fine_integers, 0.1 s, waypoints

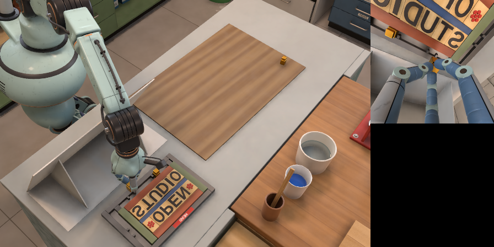R -117 -673 91, -5 -1 -100, -98 -17 5, 7, tips 0 -7 146, 13 6 148, -12 6 148. Base. Camera -365 -1229 1116, 38 48 -79, 79 -61 1
-11669,-67255,9090,23781,-20005,-482,670,0,-681,14600,1258,555,14841,-1207,601,14793,0,0,0

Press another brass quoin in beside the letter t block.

-11753,-67152,8492,23804,-19954,-480,0,0,-53,14261,-393,-20,13975,282,101,14019,-11,5,-3
